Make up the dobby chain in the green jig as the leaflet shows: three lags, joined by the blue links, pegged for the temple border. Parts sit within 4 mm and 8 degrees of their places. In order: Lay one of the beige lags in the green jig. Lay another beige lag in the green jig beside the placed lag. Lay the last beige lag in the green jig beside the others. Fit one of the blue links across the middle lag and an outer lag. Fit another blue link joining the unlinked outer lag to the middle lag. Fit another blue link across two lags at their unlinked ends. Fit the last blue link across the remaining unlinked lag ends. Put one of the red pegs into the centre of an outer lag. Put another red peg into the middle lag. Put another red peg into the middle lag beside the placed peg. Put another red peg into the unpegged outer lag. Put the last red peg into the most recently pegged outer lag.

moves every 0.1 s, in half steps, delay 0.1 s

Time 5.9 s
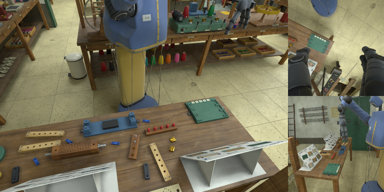C543 R644595505499600501580500560152t500408677i515590678m485590678e541487469

R487506488t500509500i500491500m500491500
R474516469500502500500t500512500i500488500m500488500
R458526447500504500500t500511499i500489499m500489499
R446534431500504500500t500508499i500490499m500490499e457516437
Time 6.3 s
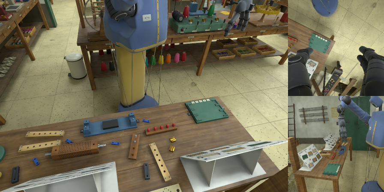C543 R641597500499600501581500559138t500419677i515580679m485580679e539488465

R438538423500504500500t500506500i500489500m500489500e448516432
R436540422500504500500t500506500i500488500m500488500e445520433
R438540423500504500500t500506500i500488500m500488500e445524435
R438542421500506500500t500507500i500488500m500488500e444524437
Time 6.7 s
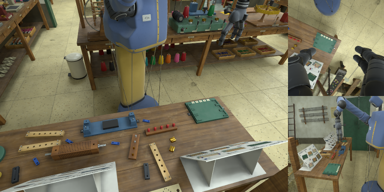C543 R628606484500600501582500557116t500427677i515566678m485566678e528491451

R438540423t500508500i500488500m500488500
R438540421498504501500t500509500i500488500m500488500
R438542421498506501500t500509500i500488497m500488497
R440540423t500509500i500488492m500488492e442524451
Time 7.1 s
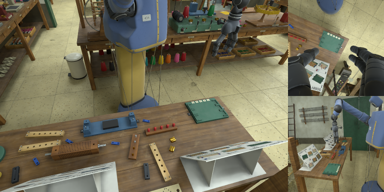C543 R614615466500600501584500554091t500437677i515551678m485551678e514496438

R438540423500504500500t500509500i500487485m500487485e440522457
R438540423500504500500t500510500i500488486m500488486e440526457
R438540423498506499500t500511496i500491491m500491491e442530457
R438540421498506501500t500512490i500497496m500497496e441530459
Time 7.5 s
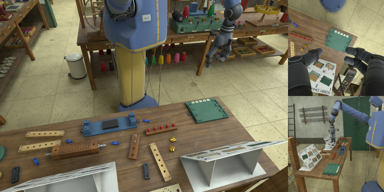C543 R601624449500600501586499551062t500449677i515534662m485534662e501501428

R440540423499504502500t500512485i500498499m500498499e444530464
R438542421499504502500t500512486e442530465
R438540421498504499500t500508496i500498499m500498499e441530467
R438540421498506499500t500502504i500494498m500494498e440530469
